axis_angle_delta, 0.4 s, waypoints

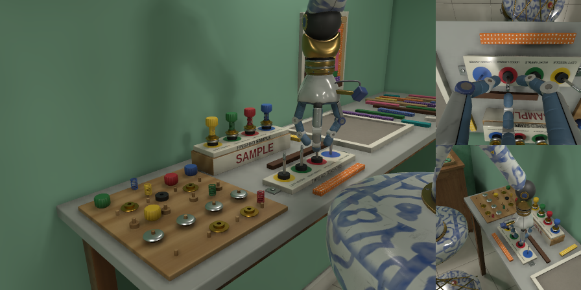R 445 -120 59, 0 -1 -100, 32 95 -1, 33, tips 0 -25 147, 21 12 147, -21 12 146. Base. Camera -80 468 314, 80 -51 -32, -54 -84 -4

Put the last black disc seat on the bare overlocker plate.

position: 0.8 6.7 4.1; rotation: 0.00 0.02 1.00 10.4; gripper: 3.3; thumb: 0.0 0.0 0.0; index: 0.0 0.0 0.0; middle: 0.0 0.0 0.0
base: 0.0 0.0 0.0
